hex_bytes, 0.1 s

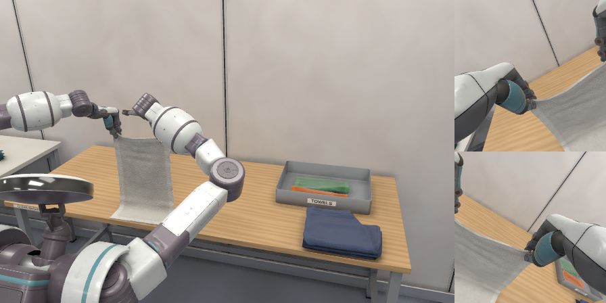R -293 616 1604, 3 97 24, 28 -24 93, 0, tips 22 46 154, 29 64 155, 6 63 154. L -511 618 1667, 13 97 23, -28 25 -92, 0, tips 22 -47 154, 31 -64 155, 6 -61 154. Base. Camera 1799, -1 40 92, 100 2 0

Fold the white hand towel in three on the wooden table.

80082D8478107FA7FFFEC8008008008008008008008008007F67DA8457DF8097FCFFF800800800800800800800800800800800800
